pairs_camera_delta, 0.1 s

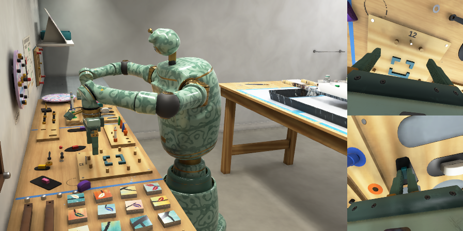R -511 -28 1905, -3 96 28, 95 -6 32, 11. L -311 116 1231, -3 96 28, -40 -27 88, 110. Base. Camera 557, 3 -96 -28

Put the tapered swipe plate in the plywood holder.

R: position x=+0 y=+1 z=+0 rotation rx=+0.0 ry=+0.0 rz=+0.1 grip=+15 | L: position x=+0 y=+0 z=+0 | base forward=+0 left=+0 turn_left=+0.0
